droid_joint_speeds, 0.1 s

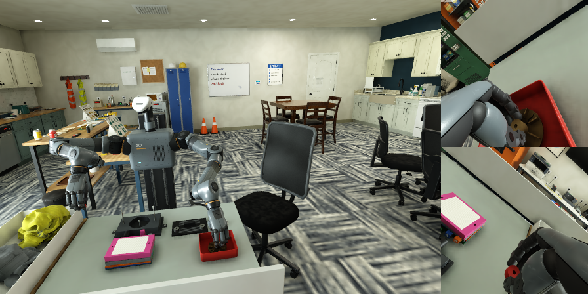R joints 74 84 -67 120 67 -65 60, 605 -236 986, 0 0 -100, 100 -1 0, 16, tips 17 31 123, 25 62 124, 6 64 124, -14 59 121. L joints 66 53 -71 67 56 -53 55, 771 323 836, 1 0 -100, -97 -26 -1, 16, tips 17 -30 123, 25 -62 125, 6 -63 124, -13 -57 121. Torso joints 560. Base. Camera 1587 236 1491, -95 14 -28, 15 99 -4

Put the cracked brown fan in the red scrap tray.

[0.00, 0.00, 0.00, 0.00, 0.00, 0.00, 0.00, 0.99, 0.000, 0.000, 0.000, 0.000, 0.000, 0.000, 0.000, 0.000, 0.000, 0.000, 0.000, 0.000, 0.00, 0.00, 0.00, 0.00, 0.00, 0.00, 0.00, 0.82, 0.000, 0.015, 0.000, 0.000, -0.011, 0.001, 0.000, -0.015, 0.000, 0.001, -0.016, 0.000, 0.000, 0.000, 0.000, 0.00]
